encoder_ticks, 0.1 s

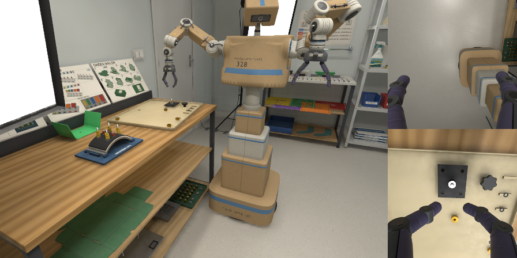R joints 30 128 -54 120 -57 19 4, 142 -579 163, 0 0 -100, -10 100 0, 32, tips 0 -24 146, 0 24 147. L joints 143 35 -134 100 -75 39 -126, 388 332 285, 0 0 -100, 0 -100 0, 126, tips 0 75 146, 0 -74 147. Torso joints 500. Base. Camera 1545 298 485, -83 -41 -38, -43 90 -2
2385,3499,1429,3418,1403,2259,2097,32,0,-24,146,0,24,147,3680,2443,526,3183,1200,2487,614,126,0,75,146,0,-74,147,500,0,0,2048

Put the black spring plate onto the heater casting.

2387,3486,1411,3418,1413,2242,2096,32,0,-24,146,0,24,147,3680,2443,526,3183,1200,2487,615,126,0,75,146,0,-74,147,500,0,0,2048
